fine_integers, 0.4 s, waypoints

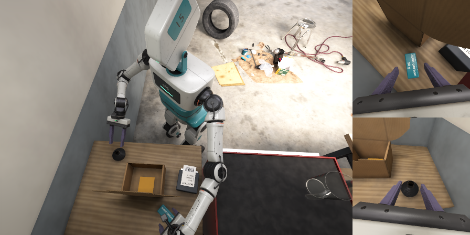R 522 -84 117, 65 41 -64, 53 -85 0, 63. L 558 432 86, 2 -35 -94, -100 -6 1, 86. Base. Camera 468 437 1058, -32 -36 -88, -72 69 -3
52162,-8364,11674,-25498,-7388,-11912,6339,55836,43153,8647,20942,-19619,3718,8593,0,0,0

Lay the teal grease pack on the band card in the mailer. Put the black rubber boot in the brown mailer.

56093,-5936,6695,-25491,-7395,-11910,6339,55895,41107,1857,21018,-19644,3738,8593,-1,2,2
